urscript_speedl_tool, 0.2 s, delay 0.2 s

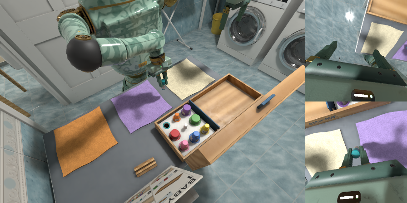R 10 519 484, 15 96 -22, -83 0 -56, 21. L 344 350 696, 0 100 0, -83 0 -56, 110. Base. Camera 1422, -7 81 58, 100 8 0

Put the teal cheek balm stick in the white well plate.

speedl(in_tool([0.179, 0.127, 0.043, 0.00, 0.00, 0.00]), a=5) # right
rq_move(255) # right
speedl(in_tool([0.000, 0.000, 0.000, 0.00, 0.00, 0.00]), a=5) # left
rq_move(0) # left
set_base([0.000, 0.000, 0.00])
